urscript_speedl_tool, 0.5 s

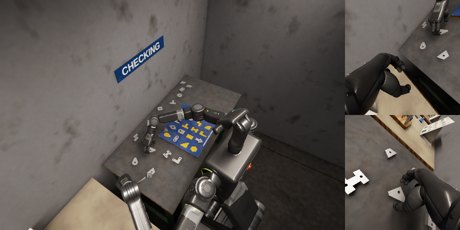R -188 1159 680, 1 100 -1, -50 0 -87, 60, tips 15 10 124, 24 84 125, 6 85 126, -10 40 66, -21 39 60. L -252 984 348, 0 100 0, 63 0 -78, 44, tips 15 -17 124, 24 -76 125, 7 -76 125, -10 -40 66, -21 -39 59. Base. Camera 2050, -2 76 65, 100 3 0

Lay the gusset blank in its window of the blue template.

speedl(in_tool([-0.006, 0.006, 0.010, -0.01, 0.00, -0.07]), a=5) # right
rq_move(97) # right
set_thumb([0.000, 0.000, 0.000]) # right
set_index([0.000, 0.000, 0.000]) # right
set_middle([0.000, 0.000, 0.000]) # right
set_ring([0.000, 0.000, 0.000]) # right
set_little([0.000, 0.000, 0.000]) # right
speedl(in_tool([0.001, 0.000, 0.000, 0.00, 0.00, 0.00]), a=5) # left
rq_move(140) # left
set_thumb([0.000, 0.000, 0.000]) # left
set_index([0.000, 0.000, 0.000]) # left
set_middle([0.000, 0.000, 0.000]) # left
set_ring([0.000, 0.000, 0.000]) # left
set_little([0.000, 0.000, 0.000]) # left
set_base([0.000, 0.000, 0.000])
